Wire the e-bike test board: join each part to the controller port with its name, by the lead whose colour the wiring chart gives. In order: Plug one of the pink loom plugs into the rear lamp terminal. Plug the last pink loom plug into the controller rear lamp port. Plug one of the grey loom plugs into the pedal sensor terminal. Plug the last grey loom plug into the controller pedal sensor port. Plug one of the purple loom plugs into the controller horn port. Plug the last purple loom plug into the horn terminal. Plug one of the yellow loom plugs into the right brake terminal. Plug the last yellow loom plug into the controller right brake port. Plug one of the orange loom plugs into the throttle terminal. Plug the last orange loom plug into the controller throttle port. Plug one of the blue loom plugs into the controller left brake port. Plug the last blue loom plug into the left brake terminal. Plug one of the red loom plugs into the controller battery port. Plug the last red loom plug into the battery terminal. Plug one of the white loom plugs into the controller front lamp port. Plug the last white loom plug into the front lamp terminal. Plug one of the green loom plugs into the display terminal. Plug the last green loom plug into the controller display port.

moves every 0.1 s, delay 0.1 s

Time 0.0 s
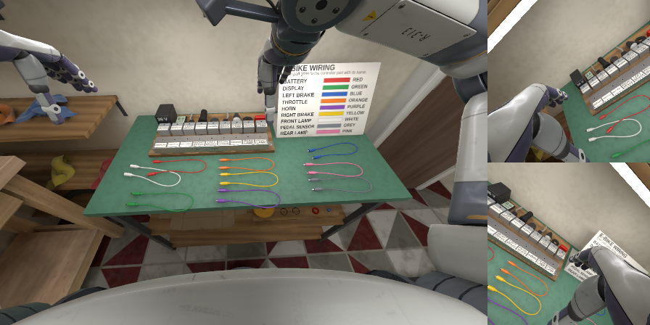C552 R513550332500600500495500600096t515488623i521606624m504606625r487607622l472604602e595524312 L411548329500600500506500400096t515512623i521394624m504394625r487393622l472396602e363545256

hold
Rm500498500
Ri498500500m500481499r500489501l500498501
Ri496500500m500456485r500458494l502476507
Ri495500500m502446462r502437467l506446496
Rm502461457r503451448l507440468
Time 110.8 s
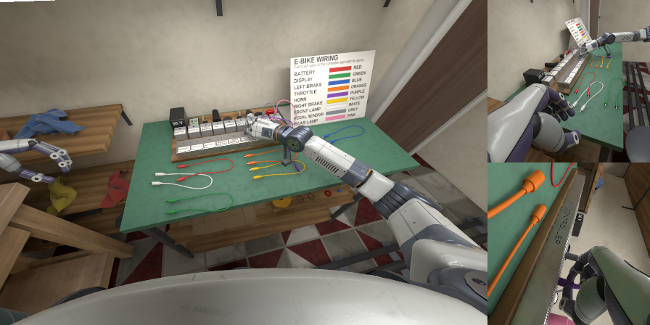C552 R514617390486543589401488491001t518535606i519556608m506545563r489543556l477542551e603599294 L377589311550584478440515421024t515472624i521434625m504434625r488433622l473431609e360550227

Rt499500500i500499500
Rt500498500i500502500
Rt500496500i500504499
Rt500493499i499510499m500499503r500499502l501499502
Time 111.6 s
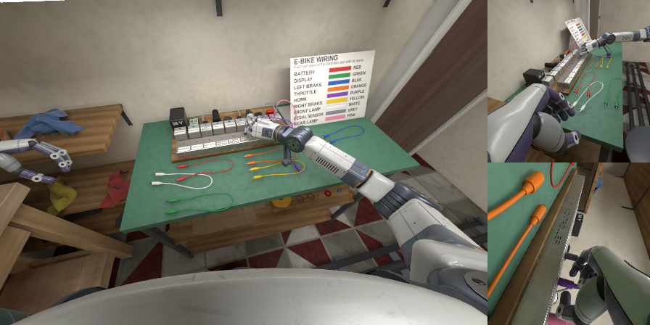C552 R514617390486543589401488491014t518527607i517567608m506544570r490541561l478540556e603599294 L377589311550584478440515422024t515472624i521434625m504434625r488433622l473431609e360550227

R502494486m500500504
R504485476497501500500l501499503
R507472469493503500500r500500502
R514464466488506499500m500500501l500500501
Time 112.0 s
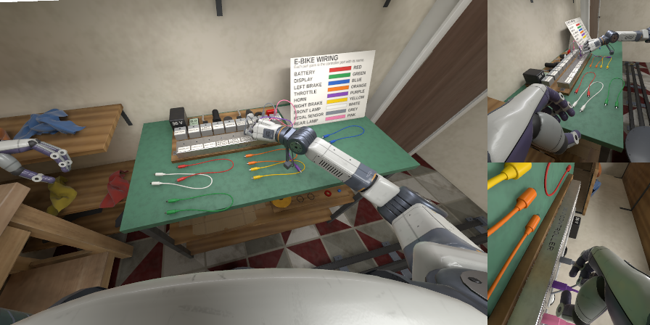C552 R515612382487547587401487493014t517527606i517567608m506544574r491540565l479539559e606601290 L377589311550584478440515421024t515472624i521434625m504434625r488433622l473431609e360550227

R525468465482509499500r499501501
R534479467476511499500
R538490469473512500500
R537498472472510501500
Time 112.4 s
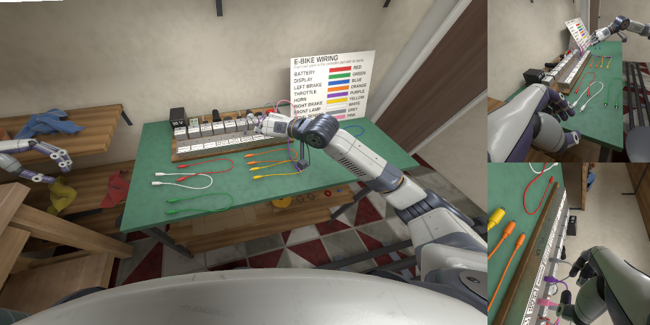C552 R527603369499569572401488509014t517527606i517567608m506544574r490540566l478539559e614595286 L377589311550584478440515421024t515472624i521434625m504434625r488433622l473431609e360550227

R535503474471509502500
R534506475470506502500
R533508477470504503500
R533510477470501504500
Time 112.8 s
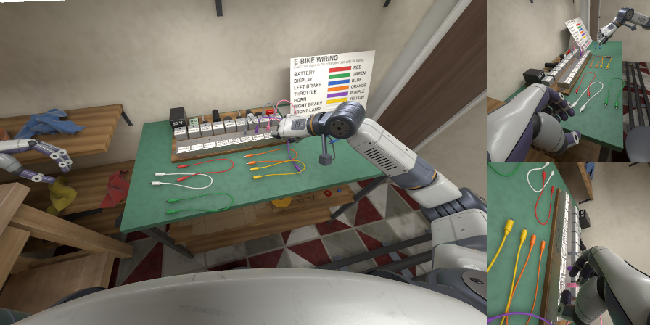C552 R541606358502591542403492522014t517527606i517567608m506544574r490540566l478539559e622587283 L377589311550584478440515421024t515472624i521434625m504434625r488433622l473431609e360550227

R532510478470498504500
R531511478471494503500
R530511478471492503500
R530511477471490502500
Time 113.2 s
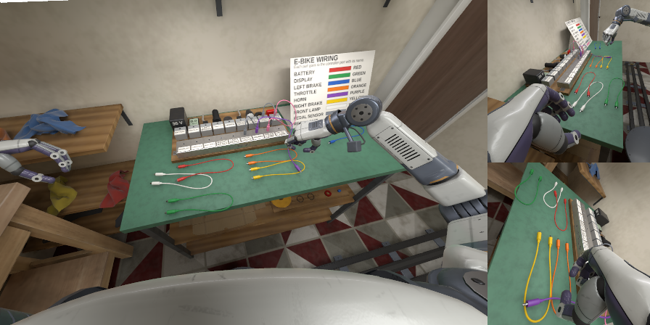C552 R552610347497600505402496518014t517527606i517567608m506544574r490540566l478539559e625583281 L377589311550584478440515421024t515472624i521434625m504434625r488433622l473431609e360550227

R531510477472488502500
R530509478474487501500
R529509479476488500500
R525507481480489499500
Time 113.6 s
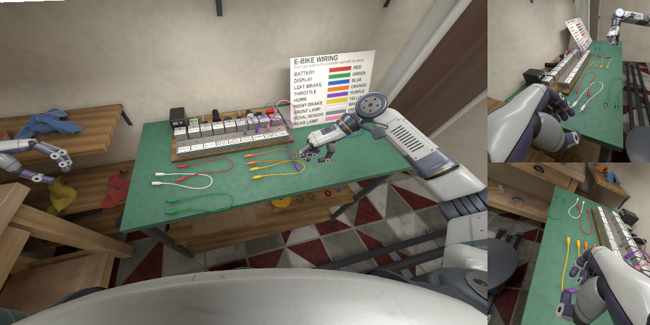C552 R564614337498595470400499504014t517527606i517567608m506544574r490540566l478539559e624583282 L377589311550584478440515421024t515472624i521434625m504434625r488433622l473431609e360550227

R521504484485491499500
R515501489490494499500
R508500494
hold
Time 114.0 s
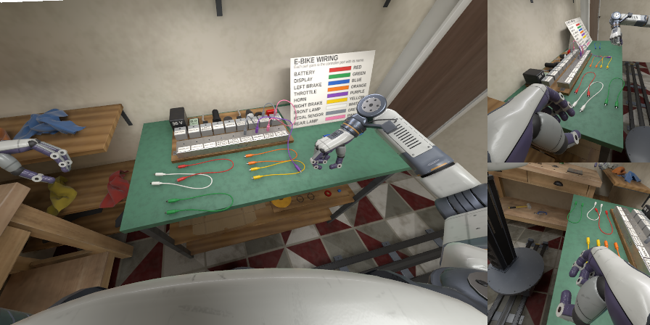C552 R571614332502590456400500495014t517527606i517567608m506544574r490540566l478539559e624583283 L377589311550584478440515421024t515472624i521434625m504434625r488433622l473431609e360550227

hold
hold
B500499501
B500496509
B502489525
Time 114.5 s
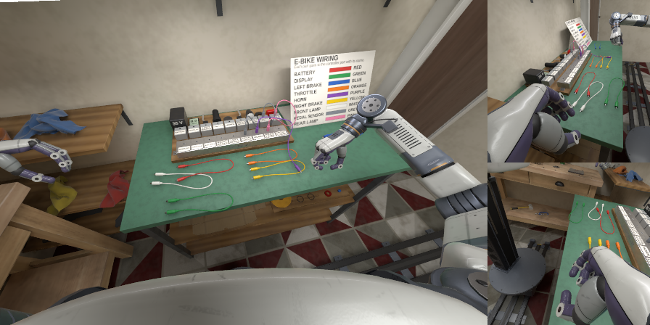C552 R571614332502590456400500495014t517527606i517567608m506544574r490540566l478539559e624583283 L377589311550584478440515422024t515472624i521434625m504434625r488433622l473431609e360550227

B504481542
B504474557
B503470565
B502468568
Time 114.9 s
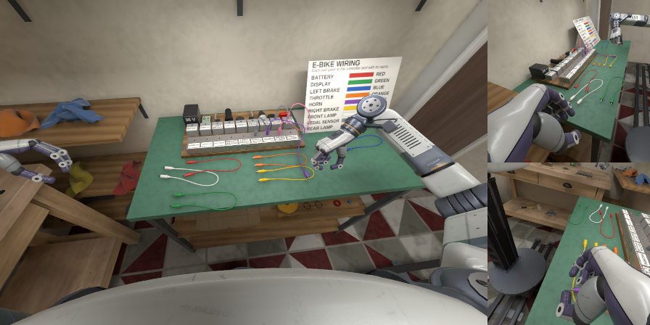C552 R571615332502590456400500495014t517527606i517567608m506544574r490540566l478539559e624583283 L377589311550584478440515421024t515472624i521434625m504434625r488433622l473431609e360550227

B501469567
B499473559
B498479547
B498486531
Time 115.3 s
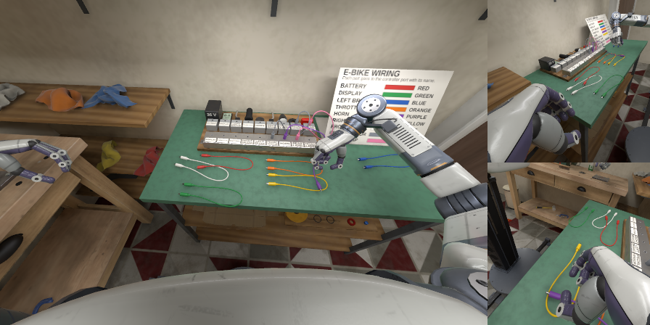C552 R570615332502590456400500495014t517527606i517567608m506544574r490540566l478539559e623583283 L377589311550584478440515421024t515472624i521434625m504434625r488433622l473431609e360550227

B499495513
hold
R499500501
hold
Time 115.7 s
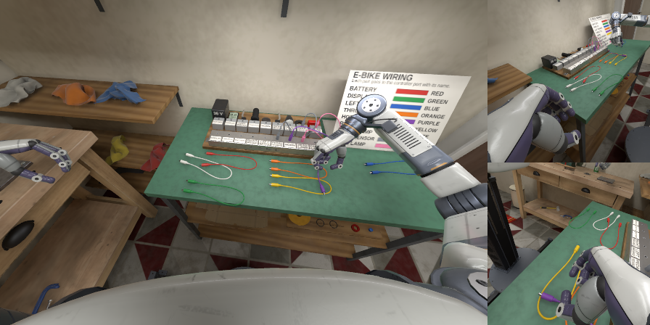C552 R571614332502590456400500495014t517527606i517567608m506544574r490540566l478539559e624583283 L377589311550584478440515421024t515472624i521434625m504434625r488433622l473431609e360550227

hold
hold
R502504495
R503508491
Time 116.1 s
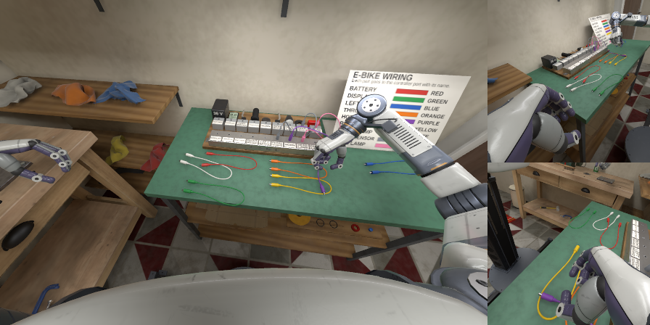C552 R571615332502590456400500495014t517527606i517567608m506544574r490540566l478539559e624583283 L377589311550584478440515421024t515472624i521434625m504434625r488433622l473431609e360550227

R505513486
R506517485
R505523486
R504527490
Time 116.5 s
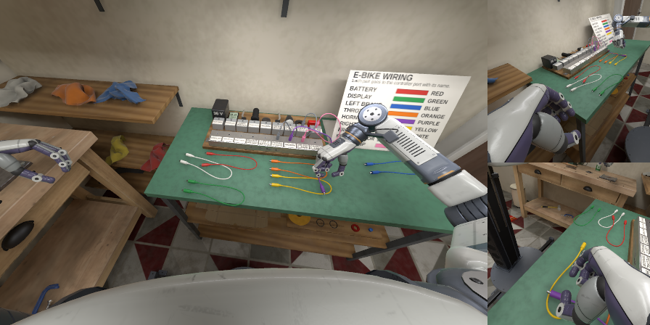C552 R573621326502590456400500495014t517527606i517567608m506544574r490540566l478539559e627583278 L377589311550584478440515421024t515472624i521434625m504434625r488433622l473431609e360550228

R502529494
R501528498
R500524500
R500520500
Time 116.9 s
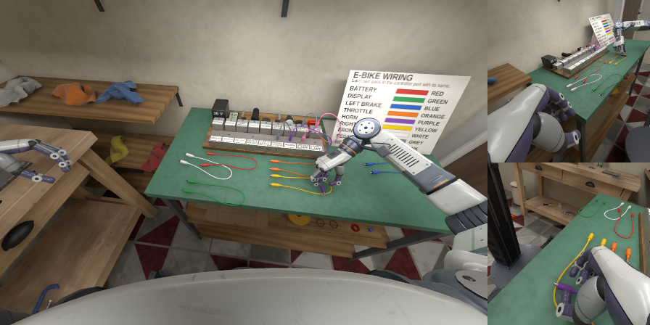C552 R573632325502590456400500495014t517527606i517567608m506544574r490540566l478539559e626587275 L377589311550584478440515421024t515472624i521434625m504434625r488433622l473431609e360550227

R500514500
R500510500
hold
hold
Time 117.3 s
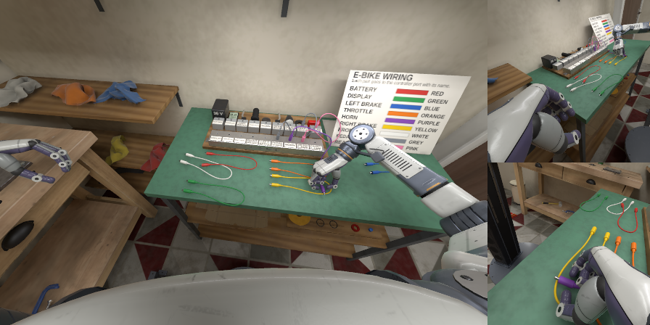C552 R573636325502590456400500495014t518527606i517567608m506544574r490540566l478539559e626588275 L377589311550584478440515421024t515472624i521434625m504434625r488433622l473431609e360550227

hold
Rt500505500i501495500
hold
Ri501495500
Ri500495500
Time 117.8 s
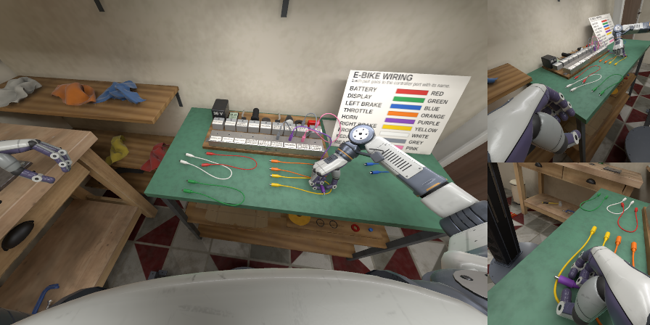C552 R573636325502590456400500495008t518530606i518562608m506544574r490540566l478539559e626588275 L377589311550584478440515421024t515472624i521434625m504434625r488433622l473431609e360550227

Ri500495500
R500501500t499503500i500495500
Rt500504500i501495500
Rt500501500i500499500
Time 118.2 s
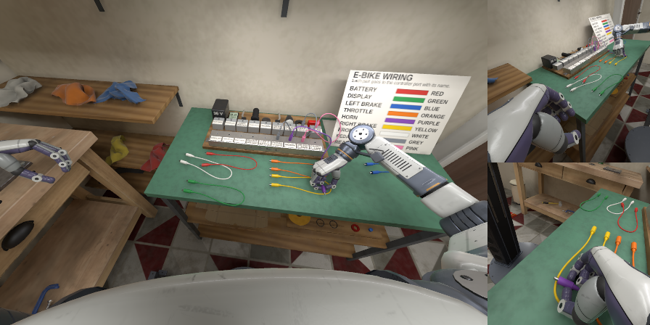C552 R573636325502590456400500495003t518532607i518557608m506544574r490540566l478539559e626588275 L377589311550584478440515422024t515472624i521434625m504434625r488433622l473431609e360550228

Rt500508496i501492496m500500498r500500499l500500499
Rt501515492i503486491m500500497r500500497l501500497
Rt502517490i504484489m500500497
Rt502513494i503488493m500500497r500500497l501501497
